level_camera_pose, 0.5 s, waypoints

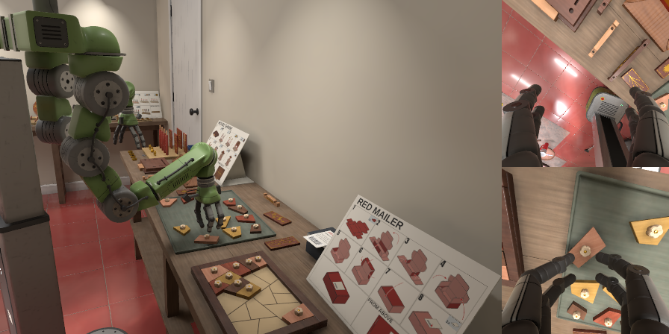R -120 572 1100, 10 99 -3, -61 9 79, 30, tips 18 -23 147, 18 23 147, -18 24 147, -18 -23 147. L -577 431 1645, 0 100 0, 90 0 -43, 126, tips 18 74 147, 18 -74 147, -18 -74 147, -18 74 147. Base. Camera 640, 1 30 95, 100 -4 0
R470643525510599497439509579030t500500500i500500500m500500500r500500500 L356608661500600500590500457126t500500500i500500500m500500500r500500500 B500500500

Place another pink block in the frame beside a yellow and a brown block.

R471651525508600497439507579030
